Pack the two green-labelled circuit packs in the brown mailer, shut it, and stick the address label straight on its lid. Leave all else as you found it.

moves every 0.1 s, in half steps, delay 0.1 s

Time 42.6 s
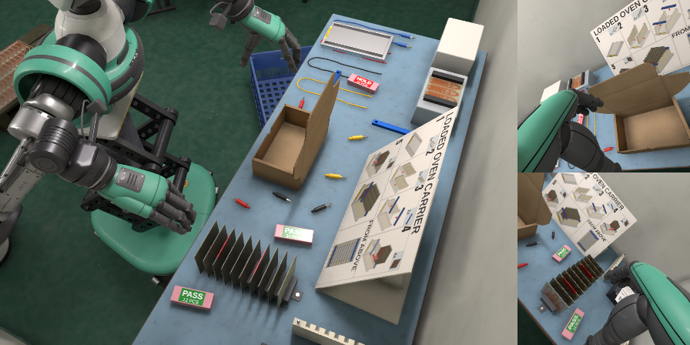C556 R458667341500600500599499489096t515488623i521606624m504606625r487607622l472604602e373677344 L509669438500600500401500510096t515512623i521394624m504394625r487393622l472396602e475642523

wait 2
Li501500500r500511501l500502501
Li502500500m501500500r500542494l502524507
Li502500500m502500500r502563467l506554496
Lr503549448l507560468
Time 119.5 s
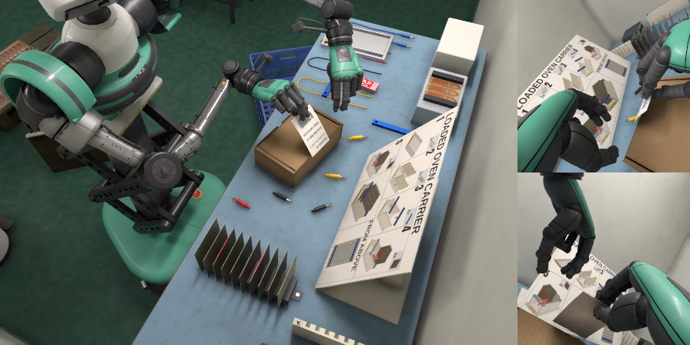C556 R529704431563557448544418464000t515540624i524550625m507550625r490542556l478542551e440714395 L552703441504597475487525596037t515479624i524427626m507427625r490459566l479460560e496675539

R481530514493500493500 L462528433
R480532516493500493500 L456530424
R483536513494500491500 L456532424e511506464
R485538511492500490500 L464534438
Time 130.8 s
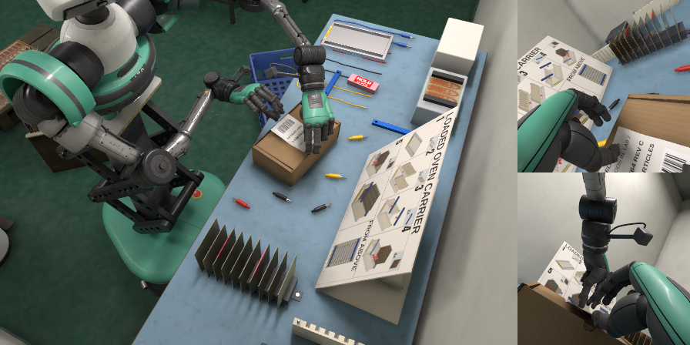C556 R513718444569542441532409473014t515533624i524561625m507562625r490540566l478539559e434721402 L535721421503597475487525596036t517478624i524427626m507427625r490459566l479460560e498681531

hold
R509504496 Lt488509500
hold
R507504497
Lt488509500
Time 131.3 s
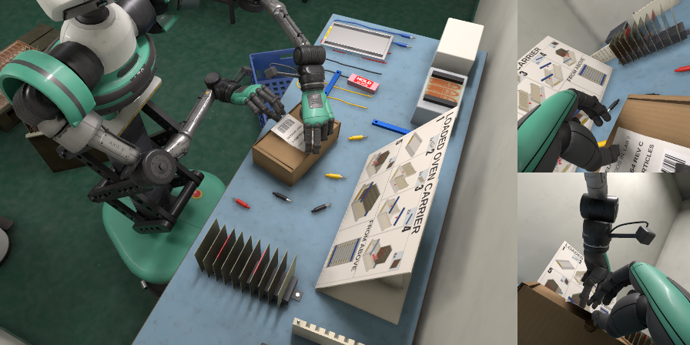C556 R514718443569542441532409473014t515533624i524561625m507562625r490540566l478539559e434721402 L535720420503597475487525596037t517478625i524427626m507427625r490459566l479460560e498681531

R498508500502492502500
R485516503505480505500 Lt487509500
R473522505506472509500e458524457
R468524506506468509500e450526453 Lt487510499
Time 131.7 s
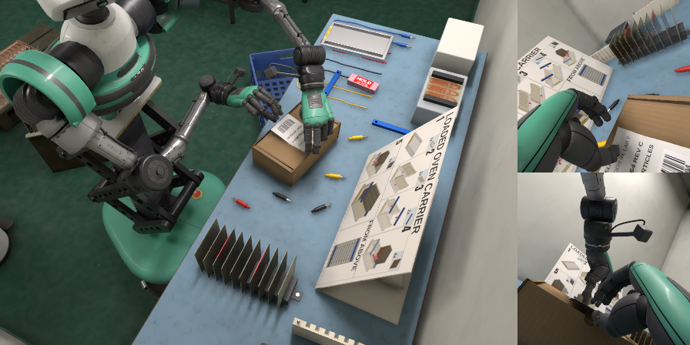C556 R511720445574544449536410475014t515533624i524561625m507562625r490540566l478539559e432722398 L535720420503597475487525596037t516479625i524427626m507427625r490459566l479460560e498681531

R475528503505472507500 L508524500
R488536498505478507500 L510506500t487509499
R501540494503488505500 L511498498498500498500
R507538493 L505498495497500495500
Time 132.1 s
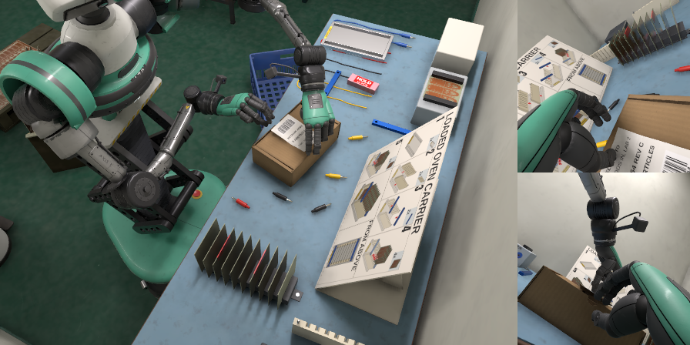C556 R506726445579550465546414479014t515533624i524561625m507562625r490540566l478539559e424726389 L535720420503597476487524596041t507483624i524427626m507427625r490459566l479460560e498681531

R507530493 L497504495t496503500
R507524493 L494514499498500498500t502500500
R505516495 L488518508t504498501e495498513
R505510497 L480518518t507497501
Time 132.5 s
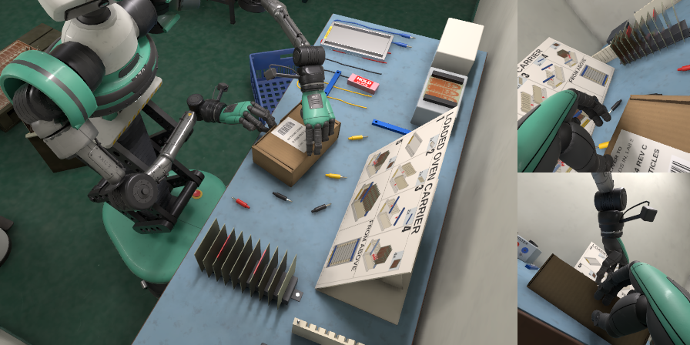C556 R508732444579550465546413479014t515533624i524561625m507561625r490540566l478539559e422727388 L535720420506597475488526596043t502485623i524427626m507427625r490459566l479460560e498681531

L471516523t509499502
R502502498 L466516526t510501502
L466514526t511504502
Rm499502501 L466514526t511506502
